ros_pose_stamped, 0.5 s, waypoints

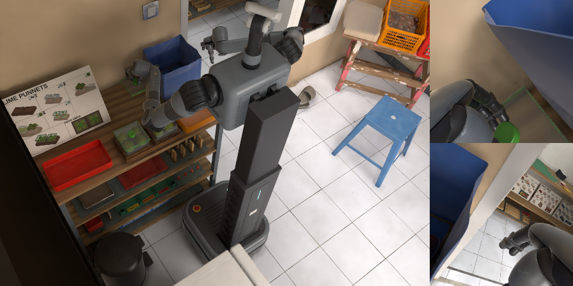R 575 -207 137, -9 3 -100, 96 -28 -9, 96, tips 17 -13 122, 29 104 124, 6 107 125, -13 40 67. L 658 187 74, 1 -1 -100, -100 -1 -1, 28, tips 17 -23 123, 26 -69 125, 6 -68 124, -13 -42 57. Base. Camera -755 814 1726, 43 -37 -82, -57 -82 7
right_pose: {position: {x: 0.5747, y: -0.2067, z: 0.1373}, orientation: {x: -0.799, y: -0.600, z: 0.026, w: 0.037}}
right_gripper: {position: 0.0960}
right_thumb: {thumb_x: 0.0173, thumb_y: -0.0128, thumb_z: 0.1219}
right_index: {index_x: 0.0289, index_y: 0.1041, index_z: 0.1242}
right_middle: {middle_x: 0.0056, middle_y: 0.1066, middle_z: 0.1251}
right_ring: {ring_x: -0.0131, ring_y: 0.0402, ring_z: 0.0665}
left_pose: {position: {x: 0.6585, y: 0.1869, z: 0.0738}, orientation: {x: -0.711, y: 0.704, z: -0.005, w: 0.002}}
left_gripper: {position: 0.0284}
left_thumb: {thumb_x: 0.0166, thumb_y: -0.0233, thumb_z: 0.1233}
left_index: {index_x: 0.0255, index_y: -0.0688, index_z: 0.1247}
left_middle: {middle_x: 0.0056, middle_y: -0.0676, middle_z: 0.1244}
left_ring: {ring_x: -0.0135, ring_y: -0.0421, ring_z: 0.0569}
base: {forward: 0.0000, left: 0.0000, turn_left: 0.000}

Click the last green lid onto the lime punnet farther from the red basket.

right_pose: {position: {x: 0.5738, y: -0.2065, z: 0.1381}, orientation: {x: -0.799, y: -0.600, z: 0.026, w: 0.036}}
right_thumb: {thumb_x: 0.0170, thumb_y: -0.0121, thumb_z: 0.1222}
right_index: {index_x: 0.0288, index_y: 0.1061, index_z: 0.1240}
right_middle: {middle_x: 0.0056, middle_y: 0.1060, middle_z: 0.1250}
right_ring: {ring_x: -0.0132, ring_y: 0.0402, ring_z: 0.0666}
left_pose: {position: {x: 0.5462, y: 0.2035, z: 0.1241}, orientation: {x: -0.708, y: 0.706, z: -0.009, w: -0.005}}
left_gripper: {position: 0.0133}
left_thumb: {thumb_x: 0.0186, thumb_y: -0.0425, thumb_z: 0.1182}
left_index: {index_x: 0.0245, index_y: -0.0580, index_z: 0.1218}
left_middle: {middle_x: 0.0056, middle_y: -0.0611, middle_z: 0.1219}
left_ring: {ring_x: -0.0134, ring_y: -0.0424, ring_z: 0.0566}
